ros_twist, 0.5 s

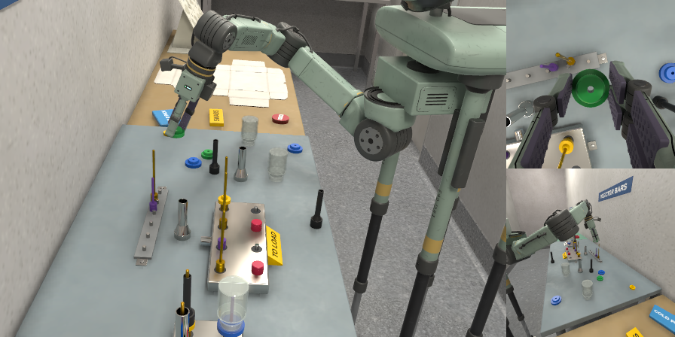R 740 -51 200, 32 -16 -93, -45 -89 0, 37. Base. Camera 883 1099 715, -25 -85 -47, -97 24 7

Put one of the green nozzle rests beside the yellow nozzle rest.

twist: {linear: {x: -0.078, y: 0.215, z: 0.005}, angular: {x: 0.00, y: 0.00, z: 0.35}}
gripper: {position: 0.028}
cmd_vel: {linear: {x: 0.000, y: 0.000}, angular: {z: 0.000}}
